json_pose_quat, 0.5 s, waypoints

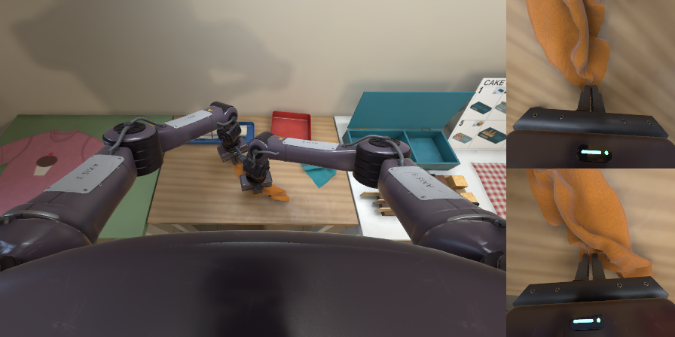R 410 -9 13, 0 0 -100, 18 -98 0, 6. L 546 79 14, 1 -2 -100, -47 88 -2, 3. Base. Head 0 62. Camera 118 0 756, 47 0 -88, 0 -100 0
{"right": {"position": [0.410, -0.009, 0.013], "rotation": [0.002, -0.996, -0.091, 0.000], "gripper": 0.006}, "left": {"position": [0.546, 0.079, 0.014], "rotation": [0.003, -0.241, 0.971, -0.010], "gripper": 0.003}, "base": [0.000, 0.000, 0.000], "head": [0.000, 1.082]}

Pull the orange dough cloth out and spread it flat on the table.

{"right": {"position": [0.411, -0.010, 0.033], "rotation": [0.001, -0.996, -0.089, 0.000], "gripper": 0.002}, "left": {"position": [0.545, 0.078, 0.033], "rotation": [0.003, -0.241, 0.970, -0.010], "gripper": 0.005}, "head": [-0.001, 1.081]}
